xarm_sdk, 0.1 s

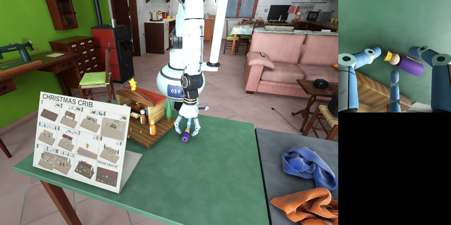R 405 74 23, 9 -1 -100, 99 -14 9, 58, tips 0 -37 147, 32 18 147, -32 18 146. Base. Camera 1088 76 559, -84 -11 -54, -14 99 0
arm.set_servo_cartesian([404.6, 73.7, 23.4, 175.0, 0.1, 81.9])
arm.set_gripper_position(346)
arm.move_thumb(0.0, -36.8, 146.9)
arm.move_index(32.0, 18.4, 146.6)
arm.move_middle(-32.1, 18.4, 146.3)
base.move(0.0, 0.0, 0.0)

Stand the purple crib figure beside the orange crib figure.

arm.set_servo_cartesian([404.3, 73.7, 18.8, 174.9, 0.1, 81.9])
arm.set_gripper_position(347)
arm.move_thumb(0.0, -36.5, 146.8)
arm.move_index(31.3, 17.8, 146.8)
arm.move_middle(-32.5, 18.1, 146.3)
base.move(0.0, -0.1, 0.0)
